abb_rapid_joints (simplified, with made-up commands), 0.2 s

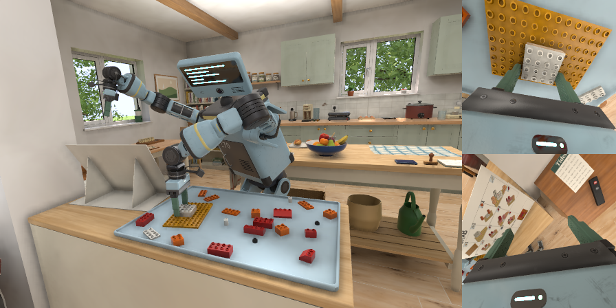R joints 143 31 -80 49 -95 108 -158, 644 -341 387, 25 -3 -97, -9 -100 1, 110. L joints -41 141 50 99 -76 63 4, 525 255 32, -1 0 -100, 72 69 0, 71. Torso joints 394. Base. Camera 839 1057 407, -56 -81 -21, -82 58 -5
T_ROB_R: MoveAbsJ [143.2,31.1,-80.4,49.0,-94.6,108.0,-157.5], v10, fine, tool0;
T_ROB_R: g_MoveTo 110.0;
T_ROB_L: MoveAbsJ [-40.8,140.6,49.6,98.5,-75.8,62.8,3.6], v10, fine, tool0;
T_ROB_L: g_MoveTo 70.6;
Set_torso [394.0];
Set_base [0.0,0.0,0.0];

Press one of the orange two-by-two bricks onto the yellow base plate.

T_ROB_L: MoveAbsJ [-40.4,140.5,49.7,98.6,-75.5,63.1,3.5], v20, fine, tool0;
T_ROB_L: g_MoveTo 78.0;
Set_base [-0.1,0.1,0.0];
